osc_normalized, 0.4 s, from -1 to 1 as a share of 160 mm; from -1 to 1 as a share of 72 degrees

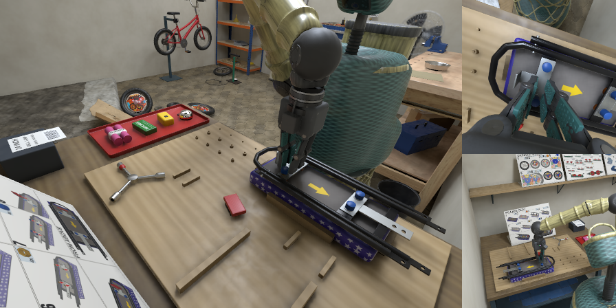R 571 180 98, -2 0 -100, -8 100 0, 16. Camera 978 428 415, -55 -62 -56, -77 64 5

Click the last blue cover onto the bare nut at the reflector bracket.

[-0.002, -0.001, -0.016, -0.004, -0.006, 0.001, 0.82]
